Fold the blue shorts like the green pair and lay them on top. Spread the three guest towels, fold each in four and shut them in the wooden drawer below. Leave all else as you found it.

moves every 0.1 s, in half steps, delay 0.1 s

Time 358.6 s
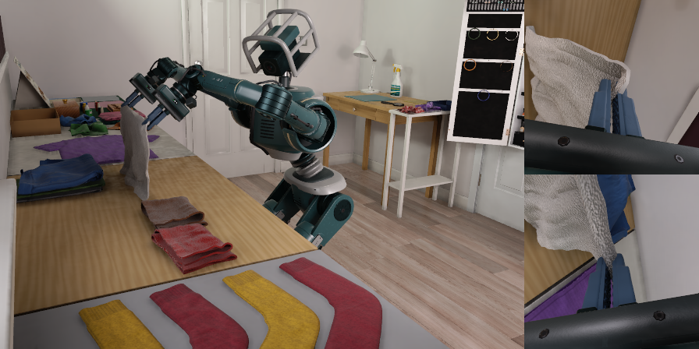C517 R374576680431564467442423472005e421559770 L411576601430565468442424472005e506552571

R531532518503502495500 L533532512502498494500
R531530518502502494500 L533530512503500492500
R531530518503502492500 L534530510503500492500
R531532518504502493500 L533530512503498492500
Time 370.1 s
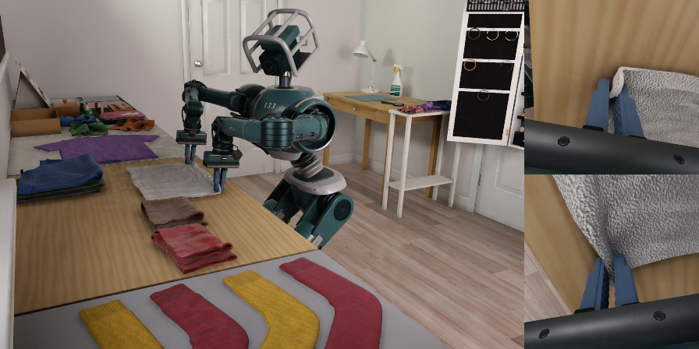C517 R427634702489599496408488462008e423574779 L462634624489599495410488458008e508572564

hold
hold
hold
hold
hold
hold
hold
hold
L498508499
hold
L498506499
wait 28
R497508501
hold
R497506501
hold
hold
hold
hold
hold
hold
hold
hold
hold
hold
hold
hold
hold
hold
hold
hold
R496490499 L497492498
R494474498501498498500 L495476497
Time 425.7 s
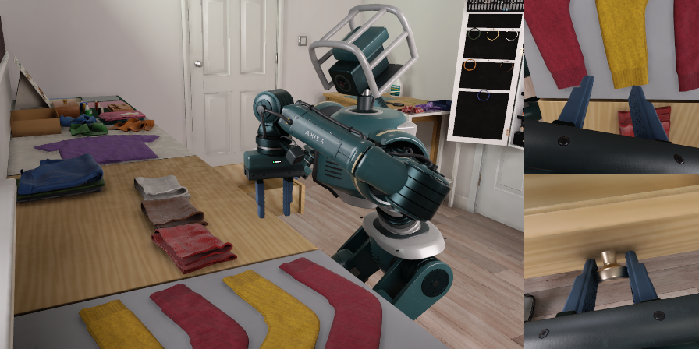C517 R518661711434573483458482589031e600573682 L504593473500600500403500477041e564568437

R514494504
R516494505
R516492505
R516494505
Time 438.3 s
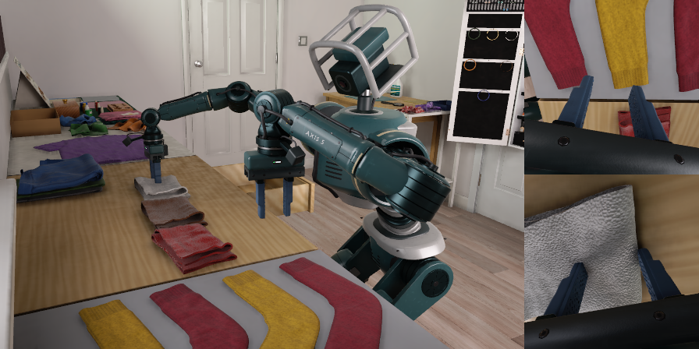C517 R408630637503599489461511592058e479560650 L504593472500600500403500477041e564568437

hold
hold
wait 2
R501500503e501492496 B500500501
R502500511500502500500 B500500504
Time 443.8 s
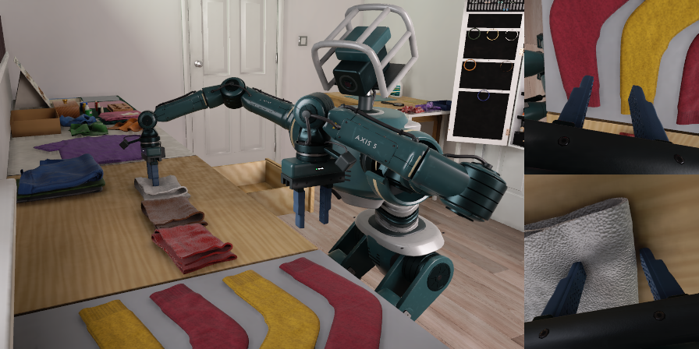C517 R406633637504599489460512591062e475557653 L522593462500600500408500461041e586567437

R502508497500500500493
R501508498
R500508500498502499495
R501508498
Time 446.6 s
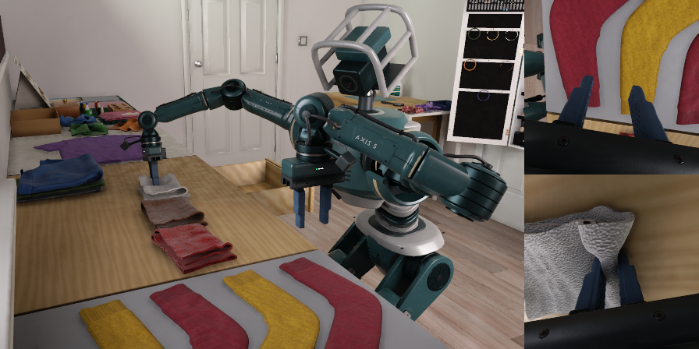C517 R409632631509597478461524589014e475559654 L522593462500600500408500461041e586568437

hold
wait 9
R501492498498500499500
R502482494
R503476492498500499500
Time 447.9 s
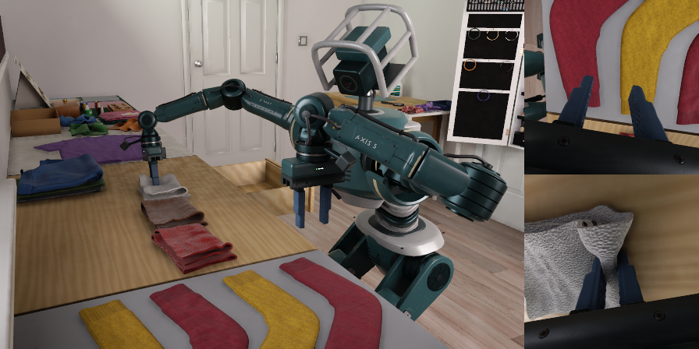C517 R409631631510597478461524589014e475558654 L522593462500600500408500461041e587568437

R502472494
R502468494498500499500
R503468495497500498500
R504468493
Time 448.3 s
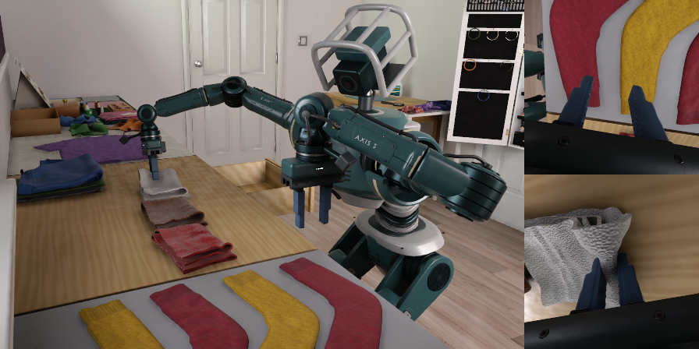C517 R409625629510597477462525589013e476556654 L522593462500600500408500461041e586568437

R504468493497500501500
R504466493498498499500
R503466495497500498500
R504466493
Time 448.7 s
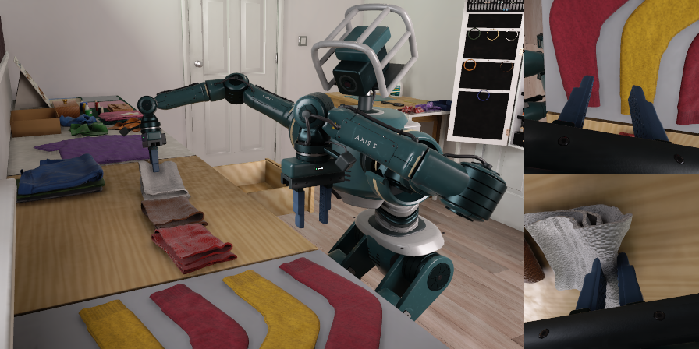C517 R410618628511596475461527588013e477553654 L522593462500600500408500461041e586567437

R506464492
R507460490
R507456490498500499500
R508452488
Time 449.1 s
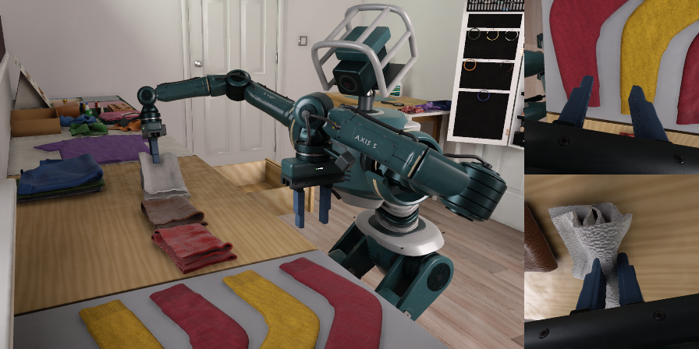C517 R411610626511596474462528588013e478550654 L522593462500600500408500461041e586567437

R508452488498500499500e506490502
R510452488
R511456491497500498500
R511458491
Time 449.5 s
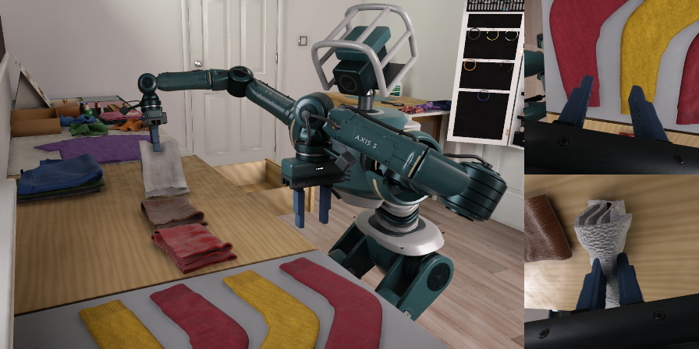C517 R413599624512596473462529588013e480547654 L522593462500600500408500461041e587567437

R510462492
R513466494
R514472497498500499500
R518482502
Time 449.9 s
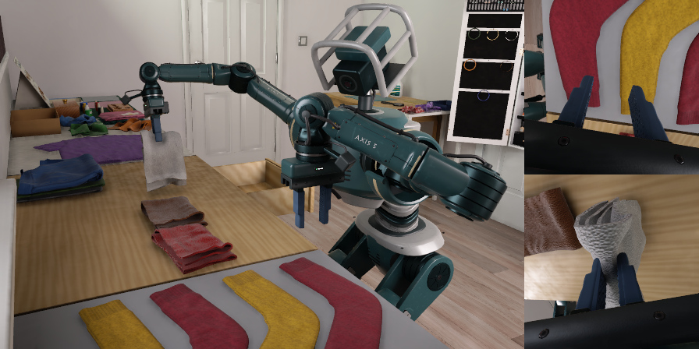C517 R416591622512595473462530587013e482544654 L522593462500600500408500461041e587567437

R522488507
R530490520497500501500
R540490531
R548490539498502499500
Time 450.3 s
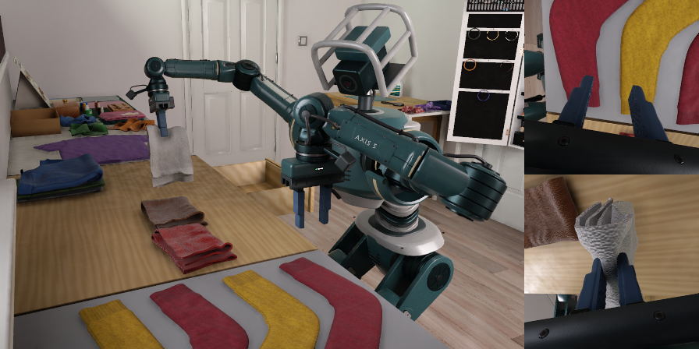C517 R421588624512595472462531587013e486543659 L522593462500600500408500461041e587567437

R556492546
R561492550e555510558
R565494555
R565494555501502498500
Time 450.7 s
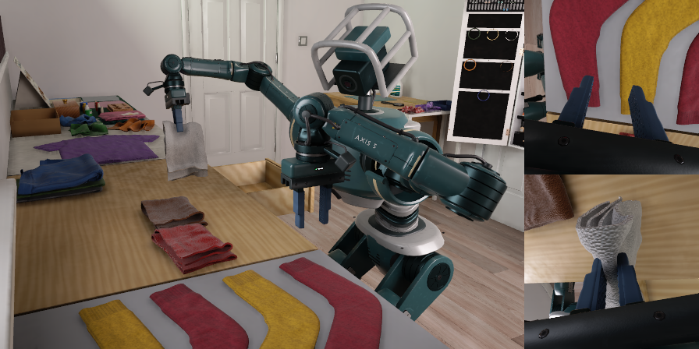C517 R433586634512595471463532587013e496545672 L522593462500600500408500461041e587567437

R563496553
R559498548e543552547
R556498546e540546538
R552500541e540540531
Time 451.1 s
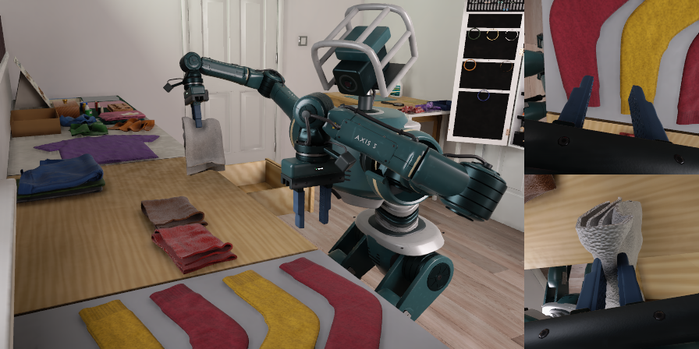C517 R446585645512595471463531587013e507555685 L522593462500600500408500461041e587567437

R550502540501502498500e545530527
R550502540e553506521
R555502544e572474514
R558504546e587454507
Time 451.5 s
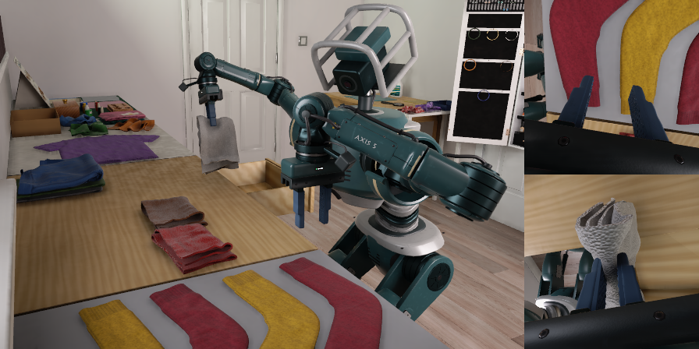C517 R457586653512595471463531588013e517561691 L522593462500600500408500461041e586567437

R558506546498500499500e583462502
R555506544
R553508542
R553508540e564482494
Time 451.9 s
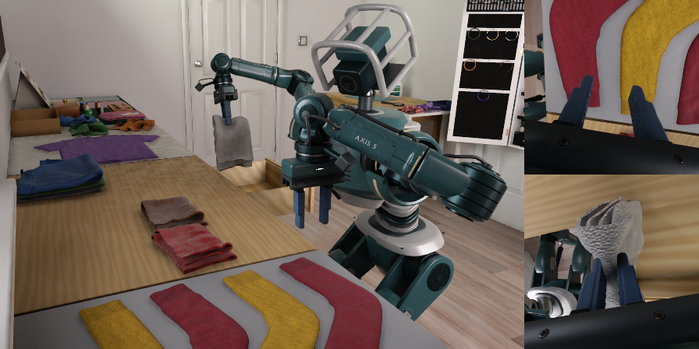C517 R470587663512595471463532587013e535554692 L522593462500600500408500461041e587568437

R550508537e564472487
R549508535e555482489
R545510534e548498493
R543514533499500497500
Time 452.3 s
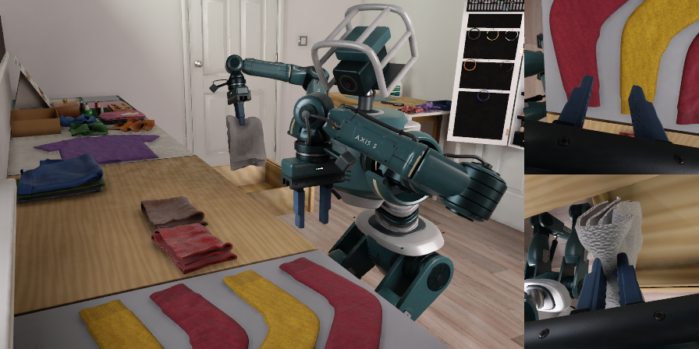C517 R481589672512595471463531587013e548550690 L522593462500600500408500461041e586567437

R544518531
R544524531498500499500
R544530531
R542534530498500499500
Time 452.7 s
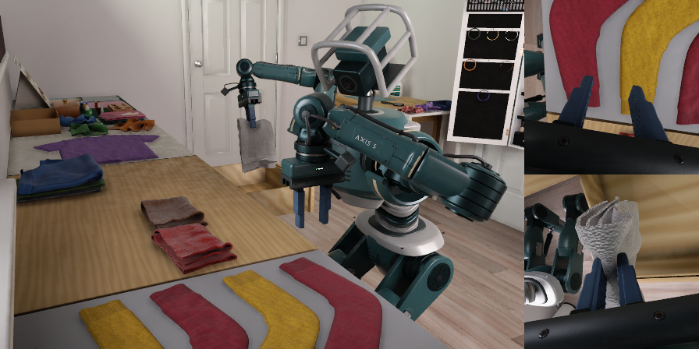C517 R490594679513595470463532587013e558552689 L522593462500600500408500461041e586568437

R540536526
R537538524497500498500
R534540525
R528538523
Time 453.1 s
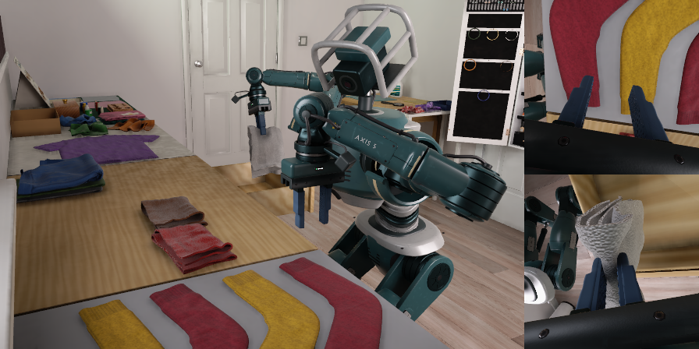C517 R499602685513594469463534587013e566555688 L522593462500600500408500461041e586568437

R522536517
R516534513498500499500
R509532508497502498500
R506532506
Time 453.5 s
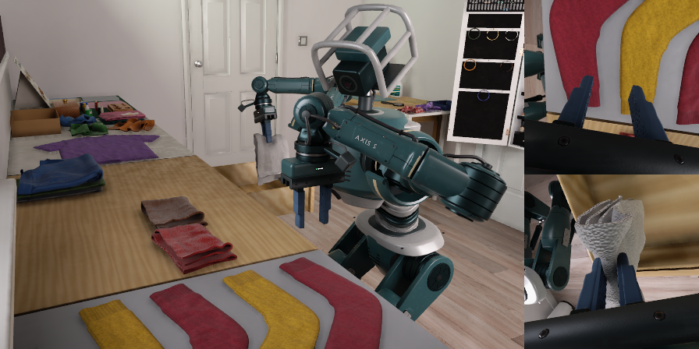C517 R504610689513594468463534586013e570558687 L522593462500600500408500461041e586568437

R504530505498500499500
R504530505
R502530504497500498500
R502530501
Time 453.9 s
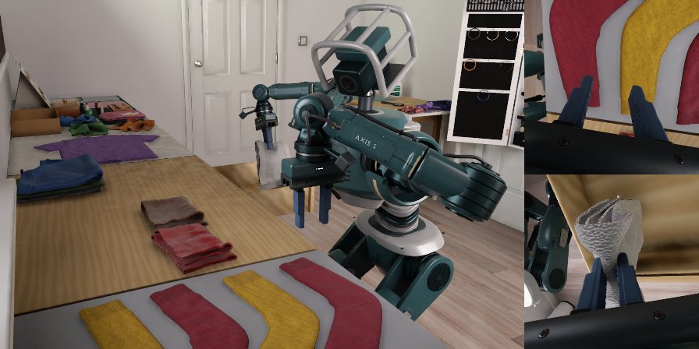C517 R505617690514593467464536586013e570560688 L522593462500600500408500461041e586568437

R502528501497500498500
R502520501
R500510500
hold
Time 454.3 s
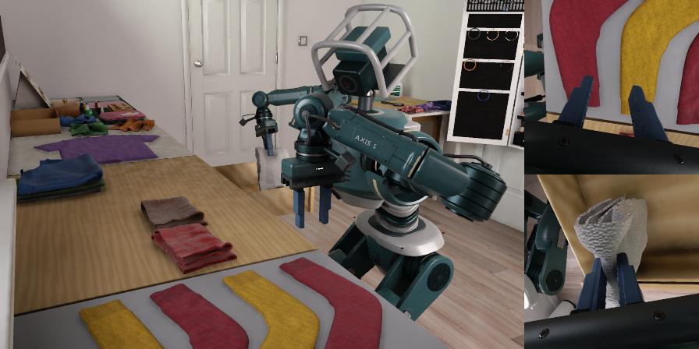C517 R505623691515592465464538585013e569562689 L522593462500600500408500461041e586568437

hold
R500498500499500502500
hold
hold
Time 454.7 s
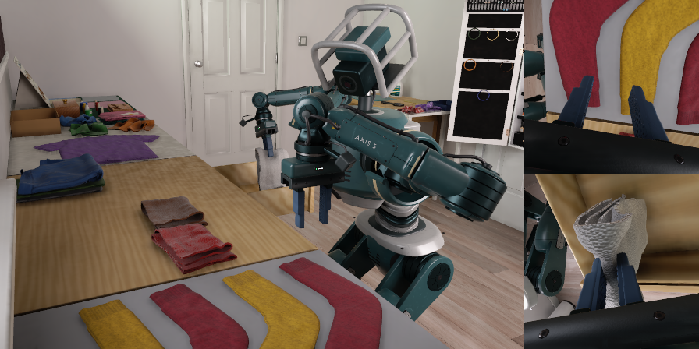C517 R505624691515593465464538585013e569562689 L522593462500600500408500461041e586568437

hold
hold
hold
hold
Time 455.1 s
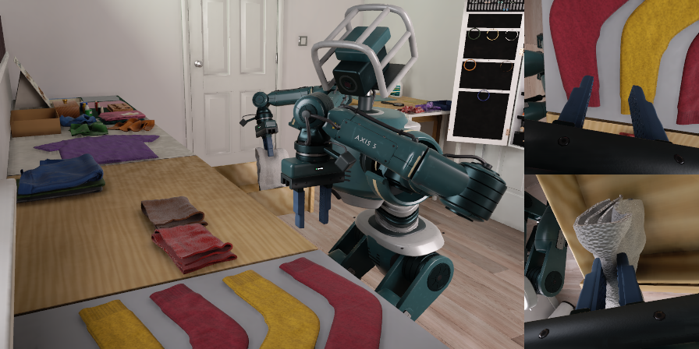C517 R505623691515593465464538585013e569562689 L522593462500600500408500461041e586568437

hold
hold
hold
hold
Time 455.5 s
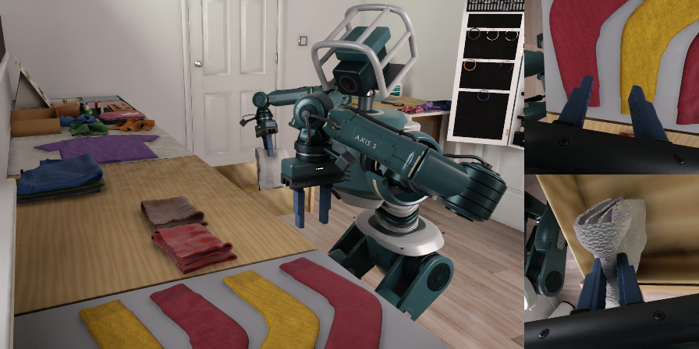C517 R505623691515593465464538585013e569562689 L522593462500600500408500461041e586568437

hold
R501512503497500498500
R499522504495500497500
R499524504495500497500
